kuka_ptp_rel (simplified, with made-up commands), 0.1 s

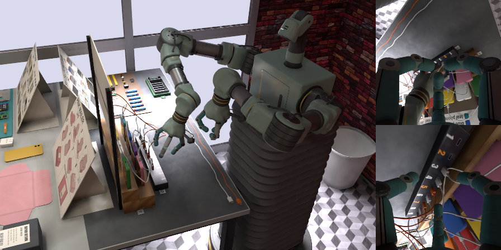R joints 110 26 -123 119 91 -78 133, 509 -131 121, 40 -8 -91, 89 -19 40, 69, tips 0 -43 147, 36 21 147, -38 22 147. L joints 108 24 -86 119 -108 101 135, 398 25 273, 10 -16 -98, 35 93 -12, 17, tips 0 18 132, 13 -8 132, -14 -8 132. Torso joints 371. Base. Camera 1034 944 1116, -41 -70 -59, -87 49 3

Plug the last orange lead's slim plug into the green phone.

R: PTP_REL {A1 1.71, A2 1.86, A3 0.64, A4 0.64, A5 2.38, A6 0.22, A7 -4.00}
R: GRIP(72.0)
L: PTP_REL {A1 -1.73, A2 -2.66, A3 -1.19, A4 1.14, A5 -1.61, A6 -0.73, A7 1.71}
L: GRIP(18.2)
L: SET_index({index_x 2.2, index_y -1.1, index_z 1.1})
L: SET_middle({middle_x -1.1, middle_y -1.1, middle_z 1.1})
